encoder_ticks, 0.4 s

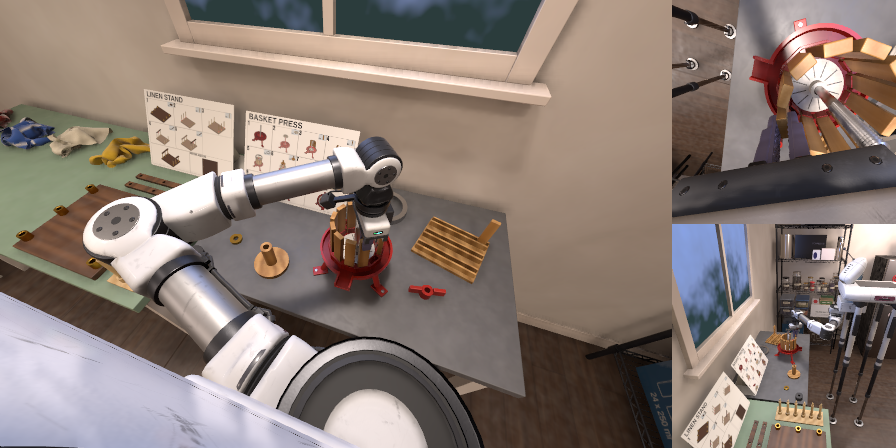R joints -78 94 82 132 82 93 6, 585 72 217, 0 -1 -100, 87 50 0, 11. Torso joints 686. Base. Camera 242 25 693, 60 21 -77, 33 -94 0
1156,3119,2986,3550,2976,3102,2119,11,686,0,0,2048

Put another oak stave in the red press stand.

1155,3110,3006,3553,2995,3092,2113,23,686,0,0,2048
